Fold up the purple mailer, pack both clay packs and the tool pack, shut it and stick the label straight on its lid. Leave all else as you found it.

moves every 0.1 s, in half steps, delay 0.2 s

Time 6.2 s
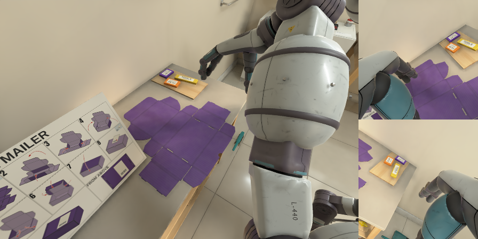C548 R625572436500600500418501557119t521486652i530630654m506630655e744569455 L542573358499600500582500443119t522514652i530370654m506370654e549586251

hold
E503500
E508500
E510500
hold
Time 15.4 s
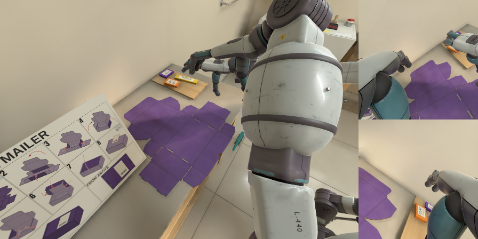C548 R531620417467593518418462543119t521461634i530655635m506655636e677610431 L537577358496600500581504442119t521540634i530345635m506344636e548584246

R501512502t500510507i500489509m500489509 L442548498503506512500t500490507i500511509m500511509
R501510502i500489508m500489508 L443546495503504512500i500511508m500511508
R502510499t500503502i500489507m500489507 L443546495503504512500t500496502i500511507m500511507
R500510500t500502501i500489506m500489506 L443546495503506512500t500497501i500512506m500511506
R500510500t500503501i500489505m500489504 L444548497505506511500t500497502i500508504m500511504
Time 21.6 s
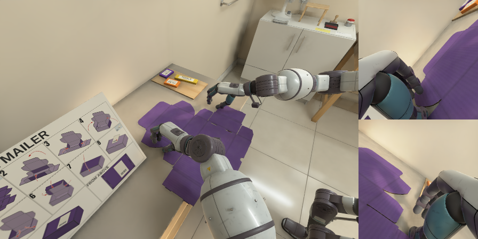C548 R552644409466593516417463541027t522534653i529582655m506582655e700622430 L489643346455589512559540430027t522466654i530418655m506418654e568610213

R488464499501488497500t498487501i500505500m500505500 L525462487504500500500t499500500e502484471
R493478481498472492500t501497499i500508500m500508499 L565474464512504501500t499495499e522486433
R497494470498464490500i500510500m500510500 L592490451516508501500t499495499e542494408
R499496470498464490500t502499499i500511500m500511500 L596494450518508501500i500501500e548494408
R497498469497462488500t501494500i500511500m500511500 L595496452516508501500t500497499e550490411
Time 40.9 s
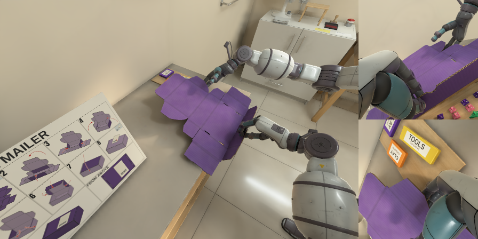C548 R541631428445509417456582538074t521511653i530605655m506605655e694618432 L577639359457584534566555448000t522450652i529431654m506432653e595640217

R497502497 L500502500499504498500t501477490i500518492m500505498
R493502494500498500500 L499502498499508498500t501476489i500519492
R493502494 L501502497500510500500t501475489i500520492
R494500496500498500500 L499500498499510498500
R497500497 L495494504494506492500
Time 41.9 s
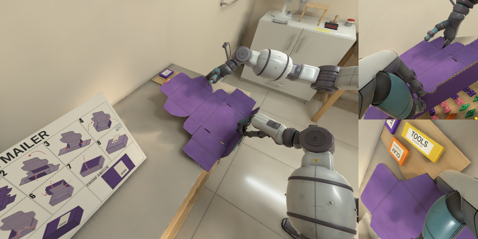C548 R539631427446509416456582537074t521511653i530605655m506605655e692618431 L576637360469590530568543440000t522450652i532432654m506433653e588635218

Li501500500
Ri500500499 Lt500500499i501499499
Lt500500499m500499500
Lt500502500i500497500m500497500
Rm499501500 Lt499508500i500492500m500492500
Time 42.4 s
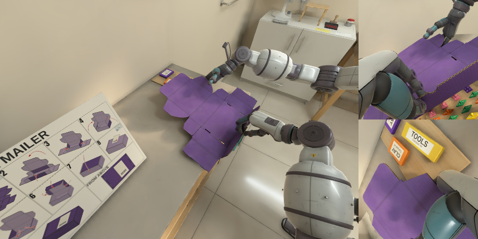C548 R539631426446509416456582537074t521511653i530605655m506605655e692618431 L576637360472592528569539439001t523452652i532430655m506431653e586634221

Lt499513501i498489500m500489501
Lt499514501i498488500m500487501
Ri501500501m500501500 Lt500513501i498489500m500487501
Lt500509501i499492501
hold
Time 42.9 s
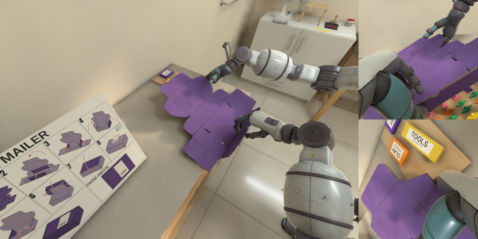C548 R539631426446509416456582537074t521511653i530605654m505605655e692618431 L576637360472592528569539439028t521466653i531417654m506418654e586634221

Li500498500
Ri499500500m501501500 Lt500501500
hold
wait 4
L502494499
L514462492
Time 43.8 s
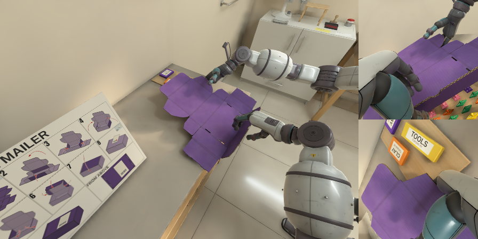C548 R539631426446509416456582537075t521511653i530605655m506606655e692618431 L576637360472592528569539439042t521473653i530411654m506411654e586634221

L519430489t500499500i500501500m500501500e480488523
Rm500500499 L501422513501500506500e471488548
L475436542502498510500t500497500e471492566
Rm500499500 L457466559503504507500t500495500i500504500m500504500e472490555
Re502496505 L447492562502512505500t500494500i500506500m500506500e475482527
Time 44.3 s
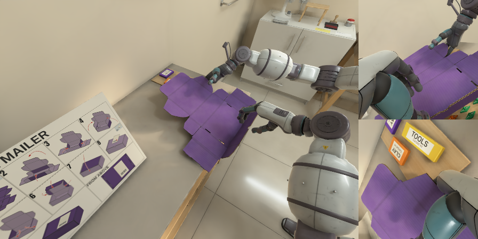C548 R539631426446509416456582537075t521511653i530605655m506606654e692618431 L577623361470591529568542440040t521472653i530412654m506412654e582632225

L441514558502516504500t500495500m500504500e478478506
L439530554503520501500t500494500i500505500m500505500e482478495
L448554546502518499500t500492500i500507500m500507500e492490488
L459572536502514499500t500495500i500504500m500504500e505502487
L474582525503510501500t500495500i500505500m500504500e517514484
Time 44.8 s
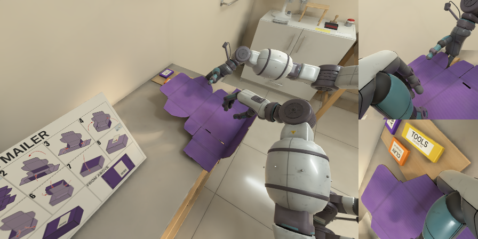C548 R539631427446509416456582537074t521511653i530605655m506605654e692617432 L562625377470589533559545433025t522464654i530419655m506418654e575628234

Rm499501500 L485586516503508501500t500495500i500505500m500504500e523520483
L493570508t500495500m500504500e522518486
R501498497501500502500m499502500 L498548501t500496500i500505500m500505500e517514490
R509492485512498508500 L500530500i500504500m500504500
R519484474524496513500m501500500 Lt500498499i500503499m500501499
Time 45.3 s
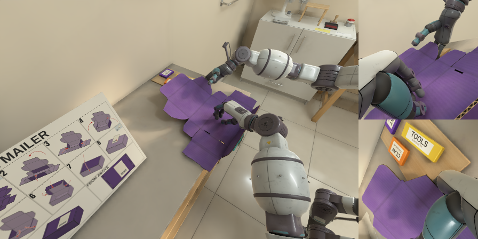C548 R539631426446509416456582537074t521511653i530606655m505605654e692617432 L557643382473589536554545429007t522454653i530427655m506426654e578630231

R529476467528496518500 Lt501494498i500506498m500502499
R538476467527496521500i500498500 Lt500506501i499500500m500501500
R540474468524494524500 Lt499510503i500499501
R542478467524494524500t500501500i500500499 Lt499512504
R541488466524496524500t500504500i500498500m500499500 Lt499513504
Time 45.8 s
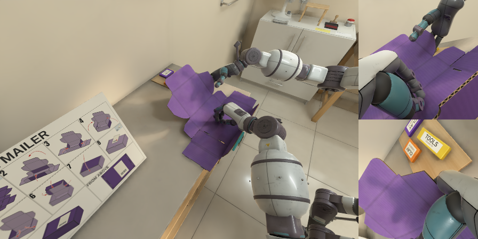C548 R547626420446519418443564552075t521511653i530607655m506606654e702619433 L557645382473589537554546429000t522446650i530430654m506429654e579631230

R541494464524496524500t500508500i500495500m500497500 Lt499513504
R543502465524496524500t500510500i500494501e564512495 Lt499514504
R541506466522496525500t500505500i500496500 Lt499515504
R540512473519496527500t500496500i500499500m499498500 Lt499516504
R536518477515492528500t500495500i500498500m499497500
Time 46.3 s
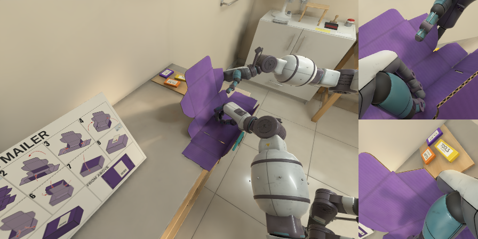C548 R558624411444526421430536562064t522519653i530603655m506604654e719622433 L557644382472589537554546429000t522449652i530430655m506429654e580631230

R535522480513490529500m499496500 Lt498517503
R534520482513492529500 Lt498517503
R522516490508496518500 Lt497518503
R503508501500498504500m500496500
R474498521490496487500 Lt497518504
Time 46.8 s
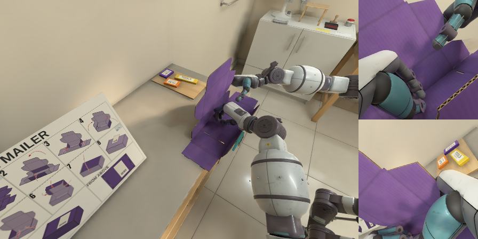C548 R568627405443523422421507560067t521515653i530602655m505603655e733627428 L557644383472589537554546429001t522451652i530430655m506429654e579631230

R451492538482496475500t500501500m500498500e440474527 Lt497518504
R442500551479500472500i500498500m500498500e430472525
R448514559479506474500i500500499e439480517 Lt497518503
R472522568490506483500t500503500i500498500m500498500e464484512 Lt497519503
R498524572500502491500t500506500i500497500
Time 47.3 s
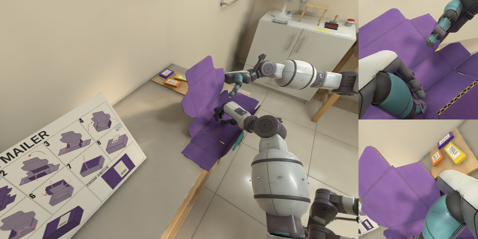C548 R558627413447521418422527557064t521515653i530601655m505600655e723624431 L557643383472589537554546429003t522453653i530430655m506429654e579631230

R514518568511496495500t500511499i500493500m500496499 Lt496519503
R519514560516488497500t500508499m500496499
R519506551522482499500t500497500i500499500m501500500 Lt496520503
R521504545525476502500t500495500i500501500m500501500
R522502543525474502500
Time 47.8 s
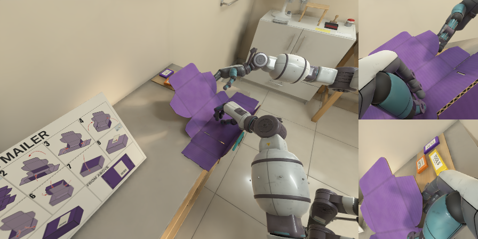C548 R559632429451527417423530555050t522525653i530595654m506596654e718620434 L557643383472589537554546429003t522453653i530430655m506429654e579631230

R520502539526474504500t500499500 Lt496520502
R512502521525478511500
R504500505524480520500i500499500m500499500
R500500496526482523500 Lt495520503
R500500496524482524500
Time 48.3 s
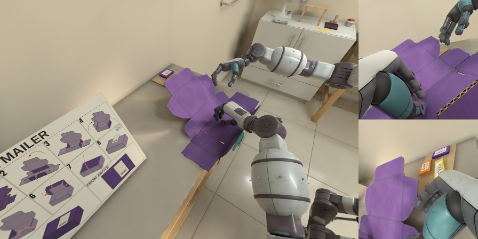C548 R565633439468546417410512541056t521520653i530596654m506597654e714616436 L557644383472589537554546429004t522454652i530430655m506429654e579631230

R502500495524482524500
R501500493524482524500
R499498494522482525500e492510493
R502500495522482523500t500501500
R502502495523482522500t500503500i500498500 Lt495519504
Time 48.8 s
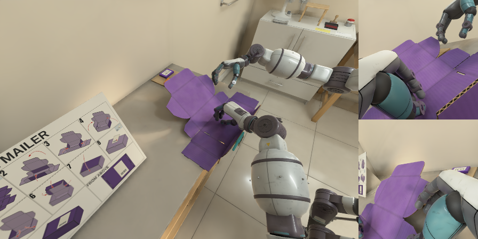C548 R566633438470558424405482524055t521520653i530595655m506596654e712621433 L557644383472589537554546429004t522454652i530430655m506429654e580631230

R502502495524482524500t500501500i500499500
R499502494522482525500t500502500i500498500 Lt496519504
R500500496522482525500t500500501i500501500m500499500
R502500495523482522500
R502500495523482522500i500501500
